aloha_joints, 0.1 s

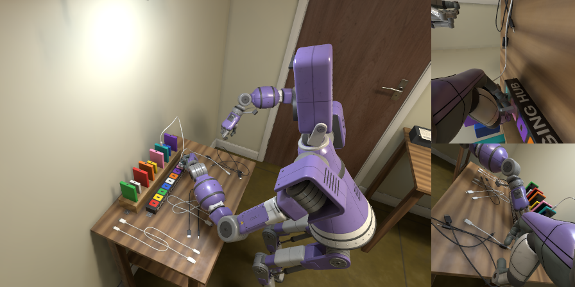R joints 91 73 -73 101 111 -56 -54, 469 -267 120, 1 3 -100, 34 94 3, 16, tips 17 25 107, 17 68 108, 7 44 74, -10 40 66. L joints 62 16 -45 84 42 -36 -75, 631 -33 55, 82 -5 -58, 6 100 0, 6, tips 14 -37 124, 23 -58 126, 7 -58 126, -10 -43 56. Torso joints 400. Base. Camera 182 803 1049, 24 -71 -66, -92 -38 8
[1.085, 0.273, -0.779, 1.471, 0.725, -0.635, -1.317, 0.06, 0.014, -0.037, 0.124, 0.023, -0.058, 0.126, 0.007, -0.058, 0.126, -0.010, -0.043, 0.056, 1.582, 1.274, -1.266, 1.767, 1.942, -0.974, -0.944, 0.16, 0.017, 0.025, 0.107, 0.017, 0.068, 0.108, 0.007, 0.044, 0.074, -0.010, 0.040, 0.066, 0.400, 0.000, 0.000, 0.000]

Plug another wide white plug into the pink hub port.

[1.087, 0.278, -0.778, 1.476, 0.725, -0.643, -1.315, 0.08, 0.014, -0.036, 0.124, 0.023, -0.059, 0.125, 0.007, -0.059, 0.125, -0.010, -0.044, 0.056, 1.582, 1.275, -1.266, 1.769, 1.941, -0.974, -0.943, 0.17, 0.017, 0.025, 0.107, 0.017, 0.068, 0.108, 0.007, 0.044, 0.074, -0.010, 0.040, 0.066, 0.400, 0.000, 0.000, 0.000]
